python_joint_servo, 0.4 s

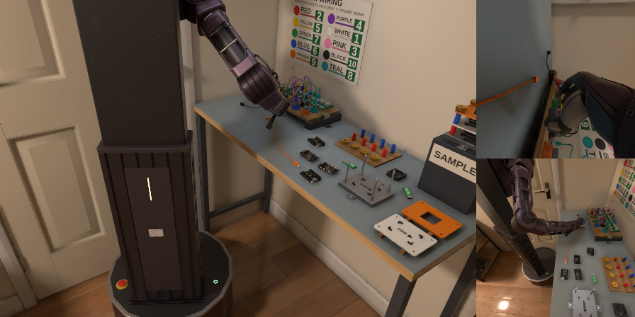R joints -56 28 27 102 -17 15 2, 231 -449 857, 55 -55 -63, 80 56 21, 12, tips 14 22 90, 14 57 91, 6 37 62, -9 34 55, -18 33 49. Torso joints 767. Base. Camera -1058 -228 1446, 85 -4 -53, -4 -100 1
arm.servo_j([-0.971, 0.495, 0.476, 1.776, -0.297, 0.253, 0.041])
arm.gripper.move(0.012)
arm.move_thumb(0.014, 0.022, 0.090)
arm.move_index(0.014, 0.057, 0.091)
arm.move_middle(0.006, 0.037, 0.062)
arm.move_ring(-0.009, 0.034, 0.055)
arm.move_little(-0.018, 0.033, 0.049)
torso.move(0.767)
base.move(0.000, 0.000, 0.000)

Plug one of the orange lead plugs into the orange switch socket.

arm.servo_j([-0.973, 0.767, 0.369, 1.652, -0.374, 0.480, 0.018])
arm.move_thumb(0.014, 0.023, 0.090)
arm.move_index(0.014, 0.056, 0.091)
